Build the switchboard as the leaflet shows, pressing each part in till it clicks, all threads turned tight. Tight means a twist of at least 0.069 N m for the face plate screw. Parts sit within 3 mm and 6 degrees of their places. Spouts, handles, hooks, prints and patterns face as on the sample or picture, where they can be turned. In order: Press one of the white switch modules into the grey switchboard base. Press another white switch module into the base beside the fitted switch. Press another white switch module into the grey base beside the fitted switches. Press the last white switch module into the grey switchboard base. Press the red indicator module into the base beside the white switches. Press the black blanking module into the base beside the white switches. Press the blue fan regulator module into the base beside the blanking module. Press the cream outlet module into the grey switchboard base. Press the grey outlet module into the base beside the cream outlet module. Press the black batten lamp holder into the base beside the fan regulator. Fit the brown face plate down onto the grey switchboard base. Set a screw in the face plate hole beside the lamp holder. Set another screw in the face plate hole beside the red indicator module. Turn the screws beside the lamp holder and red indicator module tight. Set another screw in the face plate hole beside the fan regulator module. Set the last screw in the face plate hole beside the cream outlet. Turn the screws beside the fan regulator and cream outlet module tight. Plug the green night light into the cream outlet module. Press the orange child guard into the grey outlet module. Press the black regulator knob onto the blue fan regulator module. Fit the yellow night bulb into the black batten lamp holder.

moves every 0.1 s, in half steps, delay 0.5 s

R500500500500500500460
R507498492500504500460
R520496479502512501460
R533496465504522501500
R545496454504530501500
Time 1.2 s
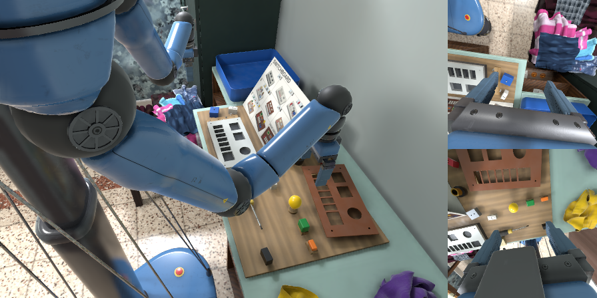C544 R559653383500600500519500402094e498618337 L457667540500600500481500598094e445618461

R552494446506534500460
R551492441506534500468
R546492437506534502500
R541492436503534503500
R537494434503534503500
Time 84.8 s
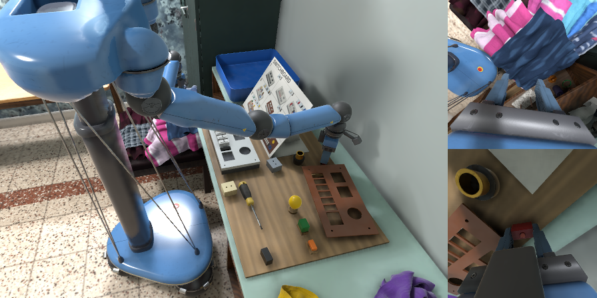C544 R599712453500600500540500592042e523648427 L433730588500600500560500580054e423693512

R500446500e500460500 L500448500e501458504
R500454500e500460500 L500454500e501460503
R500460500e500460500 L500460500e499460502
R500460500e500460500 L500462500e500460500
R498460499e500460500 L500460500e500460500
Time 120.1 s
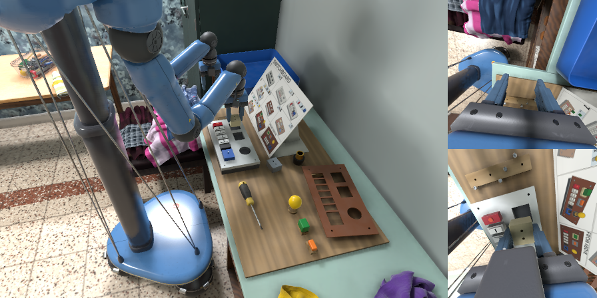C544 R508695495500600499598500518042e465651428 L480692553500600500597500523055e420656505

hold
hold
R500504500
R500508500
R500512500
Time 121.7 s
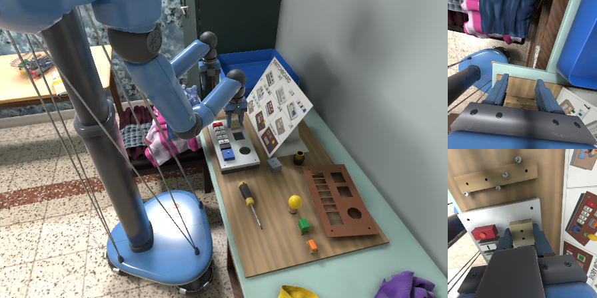C544 R508706498500600500597500524042e466650430 L480692553500600500597500523055e420656505

R501502498500500500513
R500500500
hold
hold
hold
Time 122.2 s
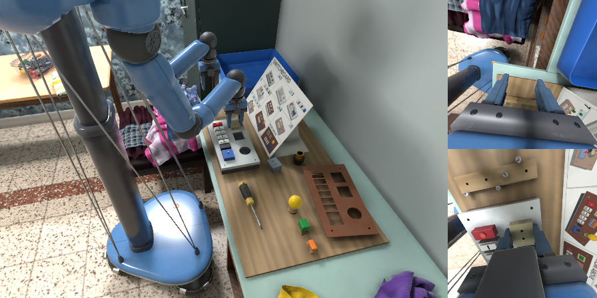C544 R508706498500600500597500524042e466650431 L480692553500600500597500523055e420656505

hold
hold
R501482498
R504466493500504500500
R516468476500518500500
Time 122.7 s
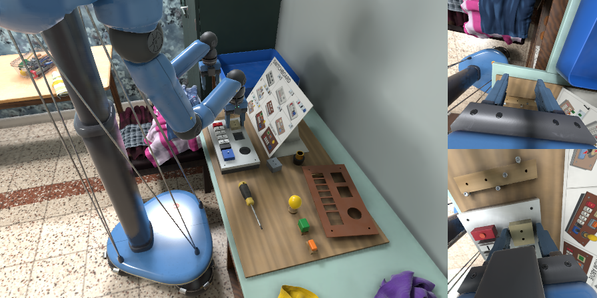C544 R508706498500600500597500524055e466650430 L480692553500600500597500523055e420656506

R529480459500530500503
R534490450500536500500
R535496451500538500500
R535498451498536499500
R535500451497536501500
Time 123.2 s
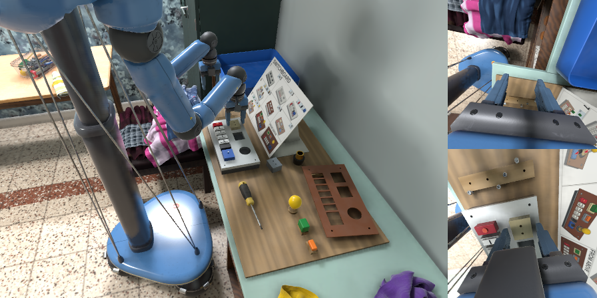C544 R510701495500600500598500518055e466650429 L480692553500600500597500523055e420656505

R535500451500536500500
R535500451500536500500
R535500451500538500500
R535500451500538500500
R534500450498536499500
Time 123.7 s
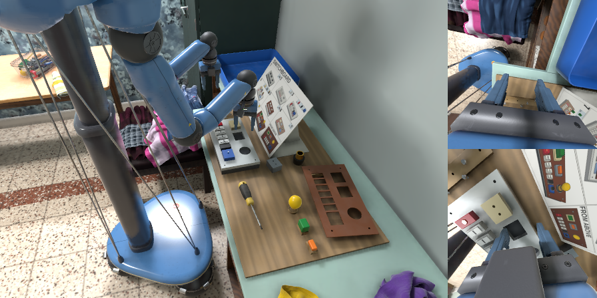C544 R520699482500600500598500482058e467652423 L480692553500600500597500523055e420656505

R534498450498536499500
R535498451500536500500
R535500451500536500500
R535502451498536499500
R535502451498536499500
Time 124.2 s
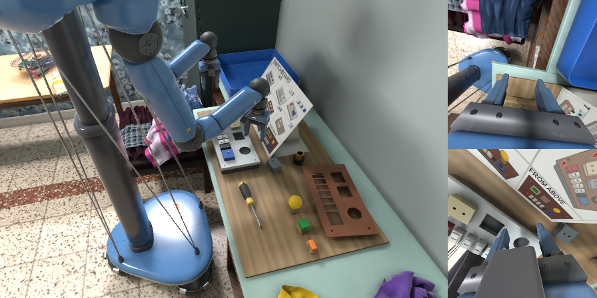C544 R529699469500600500588501452058e468652419 L480692553500600500597500523055e420656505

R535508451501536498500
R533514452501536498500
R529526459500530500500
R521532469500522500500
R511526485498512499500
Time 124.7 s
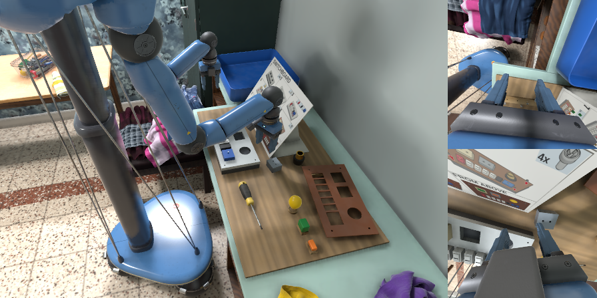C544 R538699455500600500565500424058e470652416 L480692553500600500597500523055e420656505

R504514495
hold
hold
hold
hold
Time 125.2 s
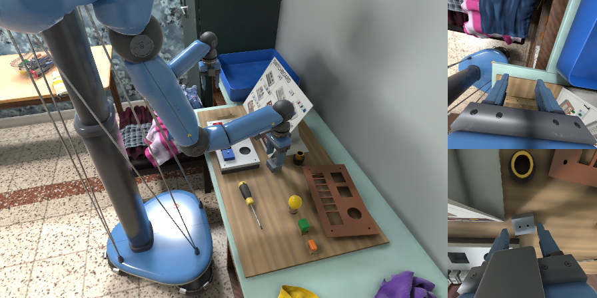C544 R546706444500600500542500409058e473652413 L480692553500600500597500523055e420656505

R500508500
R500518500
R500522500
R500520500
R500514500
R500508500
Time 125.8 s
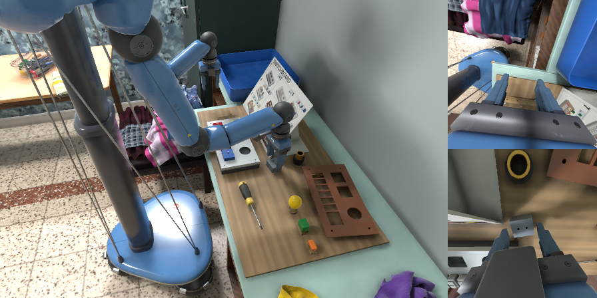C544 R546707444500600500542500409058e473652413 L480692553500600500597500523055e420656505

hold
R500500500
R500500500500500500460
R498500499500500500460
R500500500500500500460
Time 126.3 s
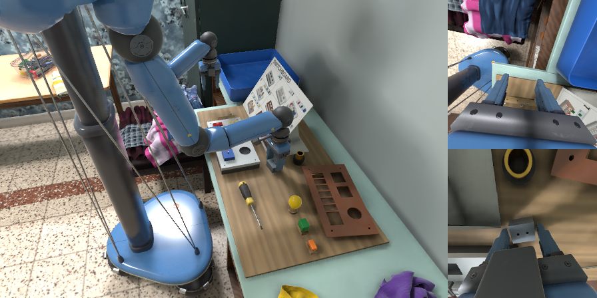C544 R546712444500600500542500409058e473652413 L480692553500600500597500523055e420656505

hold
R500500500500500500460
R500500500500500500490
R500500500500500500490
R500500500500500500490
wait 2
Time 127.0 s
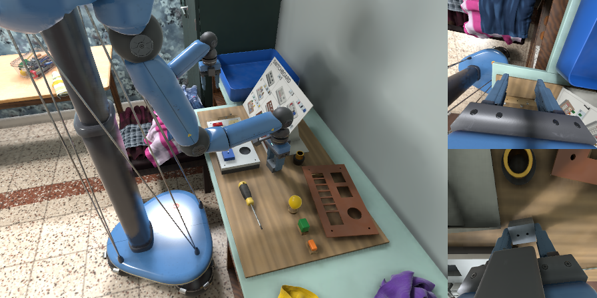C544 R546712444500600500542500409048e473652413 L480692553500600500597500523055e420656505

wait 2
R498484499
R497466503
R487450515500502500500
R474442527500506500500
R456452544500508500500
R442466561502508501500
R437478569502510501500
R434488571499510502500
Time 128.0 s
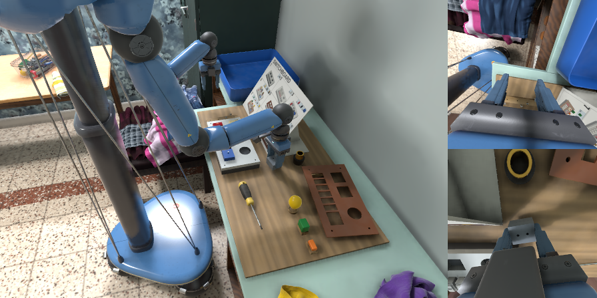C544 R545706445500600500541500409047e472652413 L480692553500600500597500523055e420656505

R434492571499510502500
R437492569502510501500
R439498568502510501500
R441506563502510501500
R454516548500508500500
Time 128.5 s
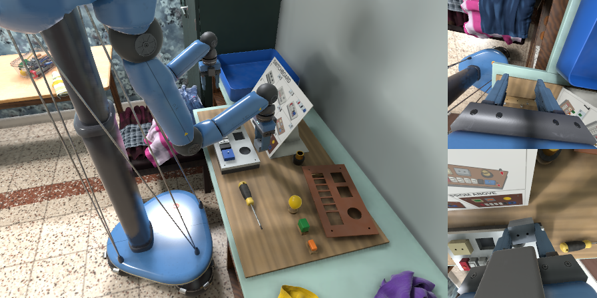C544 R532697460501600500534500406047e467653415 L480692553500600500597500523055e420656505

R471522530
R489518515502502501500
R499510504
R500504500
hold
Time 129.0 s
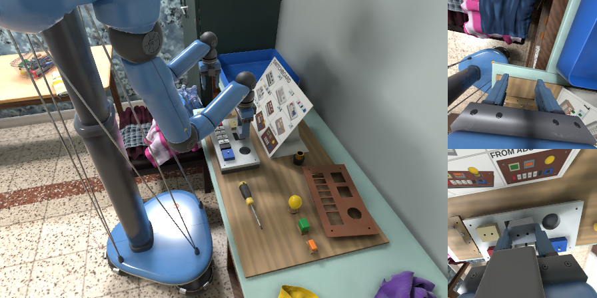C544 R515697478500600500525500403047e463653419 L480692553500600500597500523055e420656505

hold
R501504498
R501508498
R501512498
R500516500
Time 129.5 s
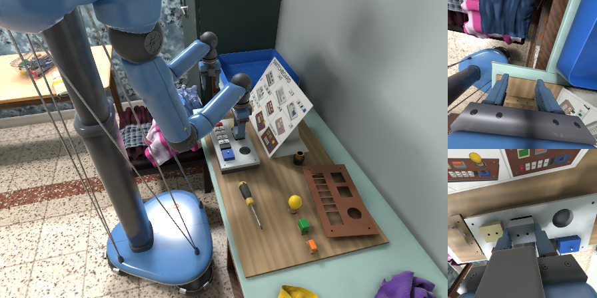C544 R512701481500600500523500403047e462653420 L480692553500600500597500523055e420656505

R500518500
R500518500
R500520500
R500524500
R500524500
R501530498
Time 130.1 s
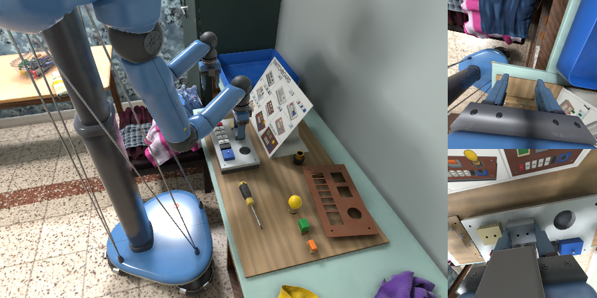C544 R512703481500600500524500403047e462653419 L480692553500600500597500523055e420656505

R501532498
hold
hold
R501516498
R501502498500500500513
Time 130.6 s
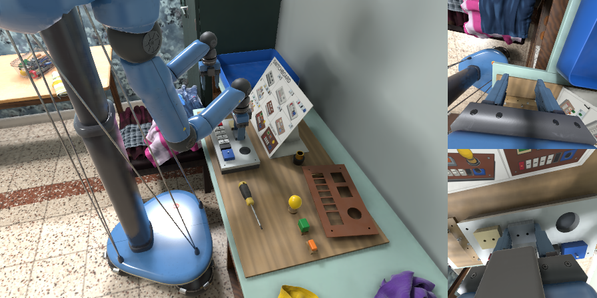C544 R512706481500600500523500403048e462653420 L480692553500600500597500523055e420656505

R500500500
hold
R500500500 L498498499
hold
hold
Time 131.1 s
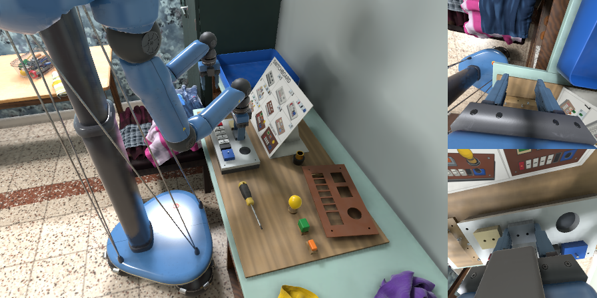C544 R512706481500600500523500403047e462653420 L480692553500600500597500523055e420656505

hold
hold
R500482500
R501460496500498500500
R512446489502488501500
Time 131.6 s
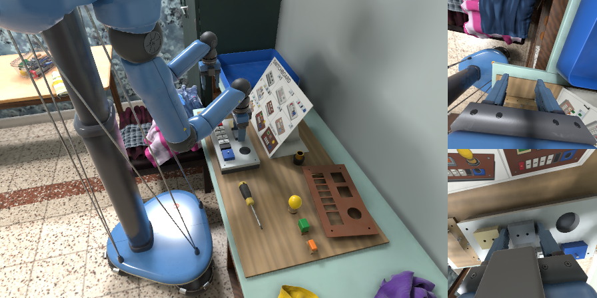C544 R512706481500600500523500403060e462653419 L480692553500600500597500523055e420656505

R526444479502478501484
R539458473504470501500
R544476468504466501500
R546488465504464499500
R546494465504464499500
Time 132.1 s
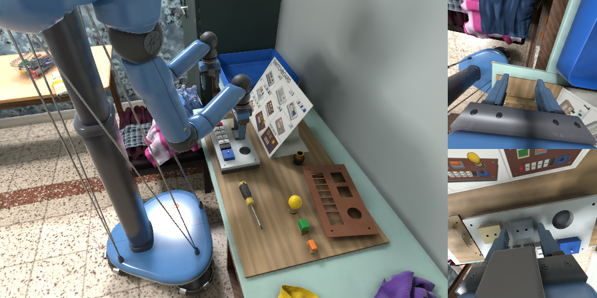C544 R514699480500600501527501404060e462653419 L480692553500600500597500523055e420656505

R543498466504464499500
R543500466504464499500
R545500467505464497500
R545500467505464497500
R545500467505462497500
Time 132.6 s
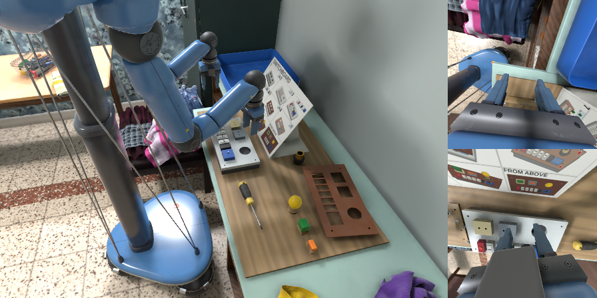C544 R524692472499600505553505416044e466653419 L480692553500600500597500523055e420656505

R547500467505462497500
R546500469506464496500
R546498471506464496500
R547498474506464496500
R548500476506464496500
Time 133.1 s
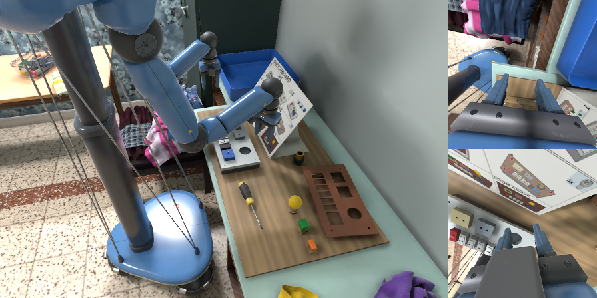C544 R536692463497600509579508440044e471652417 L480692553500600500597500523055e420656505

R549500479504464495500
R550498483504464495500
R552498490506464496500
R554500497506464494500
R556508502506466494500
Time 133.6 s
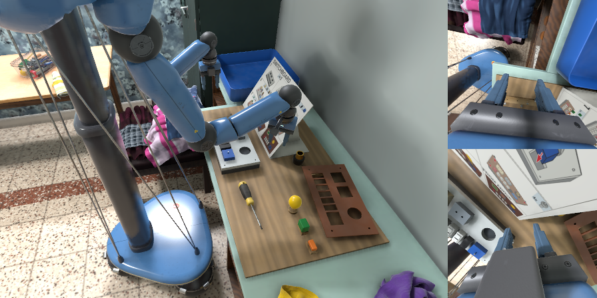C544 R551692454496599514597507475044e480649416 L480692553500600500597500523055e420656505

R554518503506468496500
R539532503504474495500
R525540502504484495500
R513530500
R503514499501498498500
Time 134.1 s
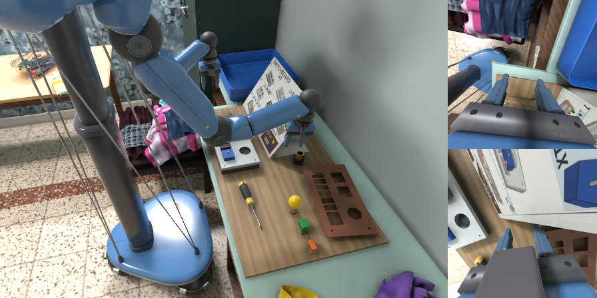C544 R566693451495598518599503510044e493643417 L480692553500600500597500523055e420656505

R498506499
hold
hold
hold
R500512500
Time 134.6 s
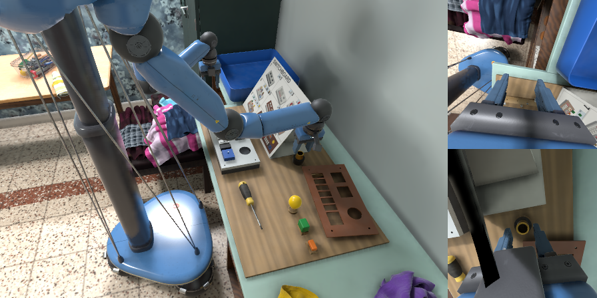C544 R572700452495598520597500523044e499639417 L480692553500600500597500523055e420656505

R500526500
R500532500
R502530501
R502522501
R500514500
hold
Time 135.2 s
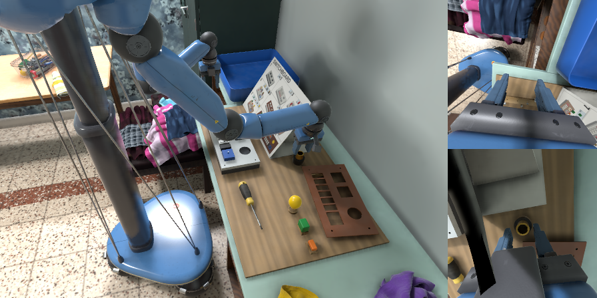C544 R572702452495598520597500524044e498639417 L480692553500600500597500523055e420656505

hold
R500500500500500500460
R500500500499500502460
R500500500500500500460
R500500500500500500460
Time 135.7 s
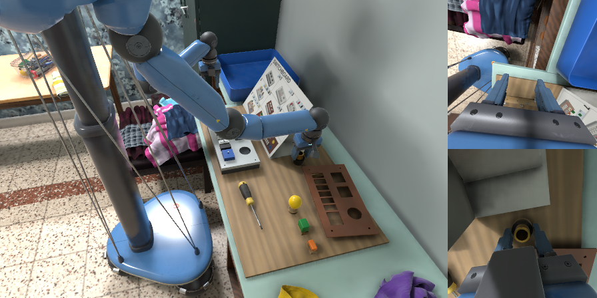C544 R572709452495598520597500524044e499639418 L480692553500600500597500523055e420656505

R498500499500500500471
hold
hold
hold
hold
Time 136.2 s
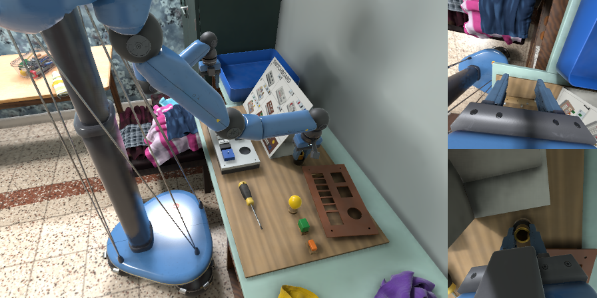C544 R573709452495598520597500524029e500638418 L480692553500600500597500523055e420656505

hold
R498484499
R492466499
R470456494
R443456487
R420468482
R405480481
R400488490
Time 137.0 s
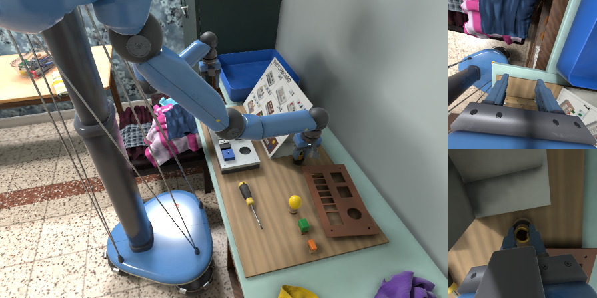C544 R572708452495598520597500524028e499639418 L480692553500600500597500523055e420656505

R399490500
R401492513
R403492525
R408494535
R416496537
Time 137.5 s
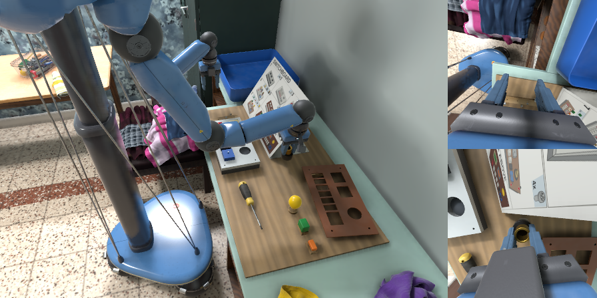C544 R556698448496598520597499523028e482649413 L480692553500600500597500523055e420656505

R434502533
R452508524
R475510513
R492508506
hold
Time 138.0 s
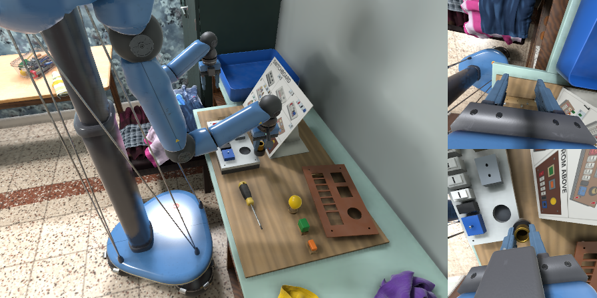C544 R529696453496598520597499524028e460655408 L480692553500600500597500523055e420656505

hold
hold
R500504500
R501510498
R501514498
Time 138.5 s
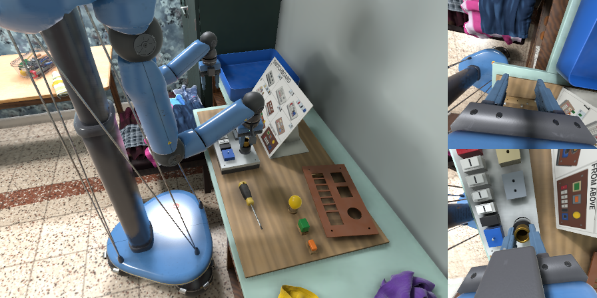C544 R518697459495598520597500524028e454656406 L480692553500600500597500523055e420656505

R500516500
R500518500
R498520499
R500526500
R499528502
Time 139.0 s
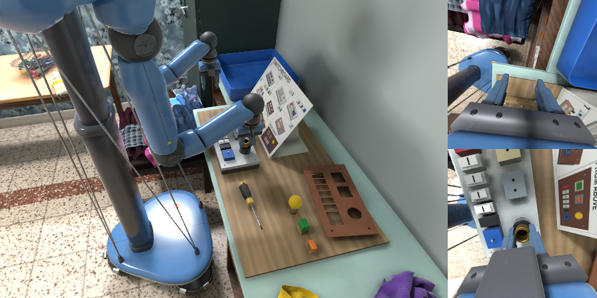C544 R518700459495598520597500524028e453656406 L480692553500600500597500523055e420656505

R499534502
R499540502
R499536502
hold
hold
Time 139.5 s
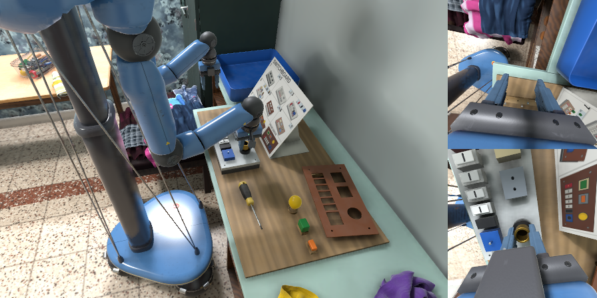C544 R518702459495598521597499524028e453655406 L480692553500600500597500523055e420656505

R500516500
R500502500499500502514
R500500500
hold
hold
hold
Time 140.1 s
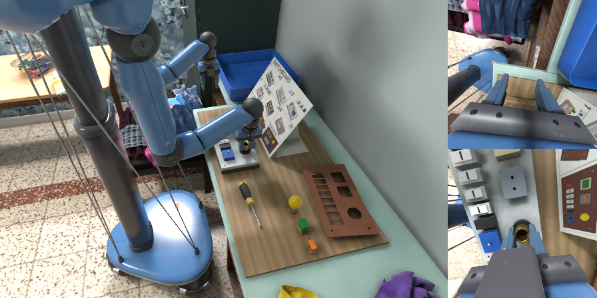C544 R518703459495598521597500524028e453656406 L479692553500600500597500523055e420656505

hold
hold
hold
R500482500
R501462496
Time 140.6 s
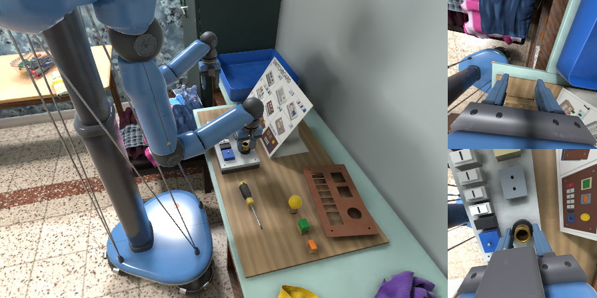C544 R518703459495598520597500524042e453656406 L480692553500600500597500523055e420656506

R511452485498502499500
R525452470496502499500
R545468448496502499500
R560488427494504500500
R565500420494506500500
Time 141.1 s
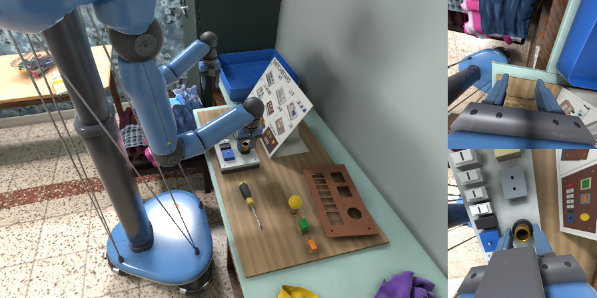C544 R518700459495598520597500524042e454656406 L480692553500600500597500523055e420656505

R567506419494506500500
R568508417492506499500
R567508419492504497500
R567506419492504497500
R567506419492506497500
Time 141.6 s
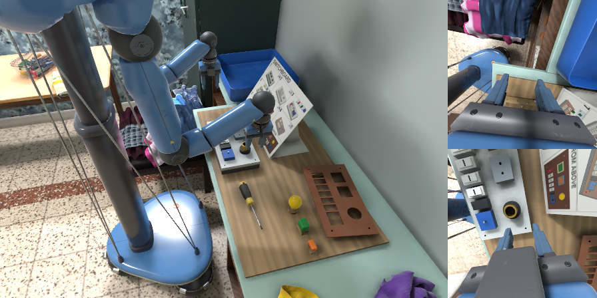C544 R527692447496598517598501521042e459655407 L480692553500600500597500523055e420656505

R567508419492506497500
R567508419492506499500
R567506419492504499500
R567506419492504497500
R567508419492506497500
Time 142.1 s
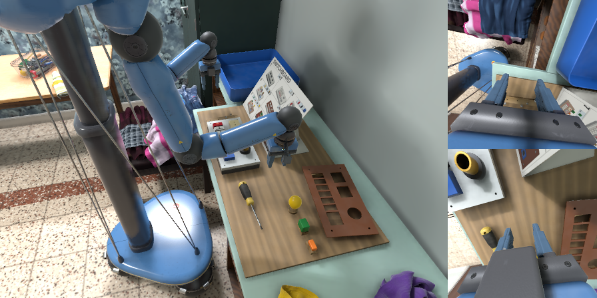C544 R546693424497599512599501517042e470653406 L480692553500600500597500523055e420656505

R565512420492506497500
R561524425492504497500
R556538434495504496500
R538544456
R518544479496502499500
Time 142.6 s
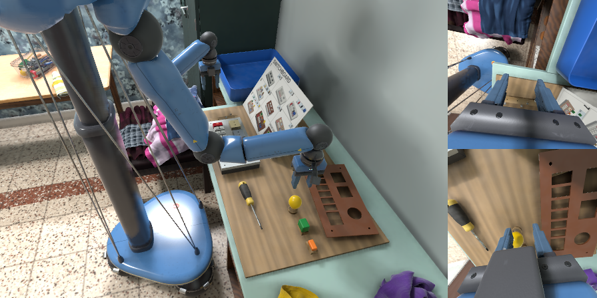C544 R564695402498600505599501512042e486648401 L480692553500600500597500523055e420656505

R506532494
R502516501
hold
hold
hold
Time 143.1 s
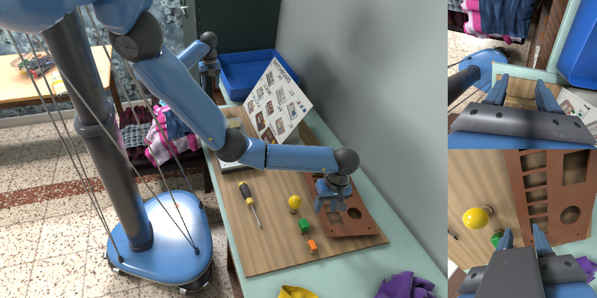C544 R579703383500600501600500507042e501639395 L480692553500600500597500523055e420656505

R500510500
R500520500
R500518500
R501510498
hold
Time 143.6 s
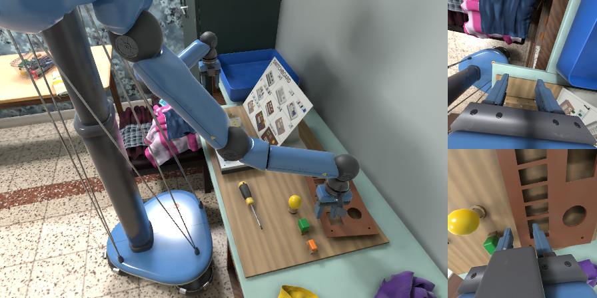C544 R580708382500600499600500507042e502638394 L480692553500600500597500523055e420656505

hold
R500498500500500500460
R499500502500500500460
R499500502500500500460
R500500500500500500461
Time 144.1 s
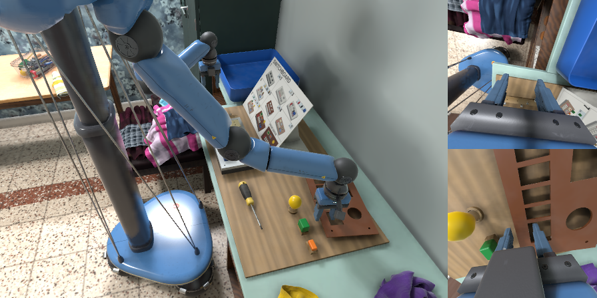C544 R580712382500600499600500507042e503637394 L480692553500600500597500523055e420656505

hold
hold
hold
hold
hold
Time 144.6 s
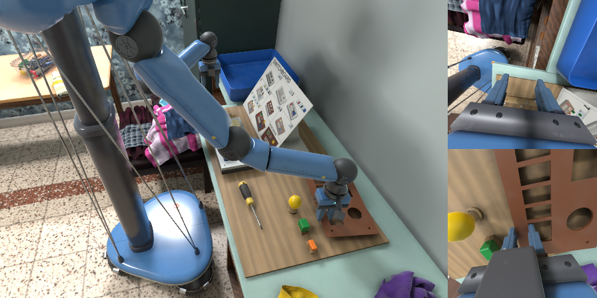C544 R580712382500600499600500507026e503637394 L480692553500600500597500523055e420656505

hold
R500484500 L506502483500500500505
R498466499 L514504465
R498444499503500499500 L521508444
R494430498 L527510425
R480426496 L531512413
R462434494500498500500 L535516408
R436460491 L535524408
R413484488502496501500 L532530418
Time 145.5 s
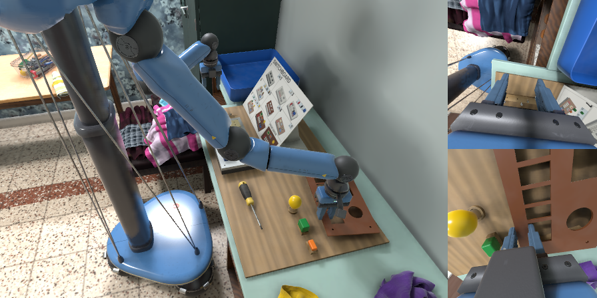C544 R580708382499600499600501507026e502638394 L482693550500600500597500523055e419656505

R402496490 L522536442
R400500496500498500500 L514540465
R401502505500496500500 L506530483
R403502512502496501500 L501514496
R404502521502496501500
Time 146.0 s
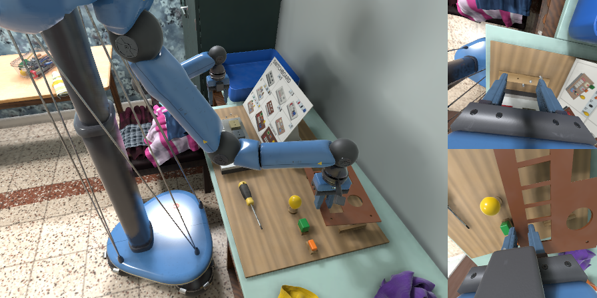C544 R572692380500600499600500508026e494643395 L491697526500600501597500523060e415655505

R406504530
R409504539500496500500 L500500500
R415502547
R420502556503496499500
R426504564
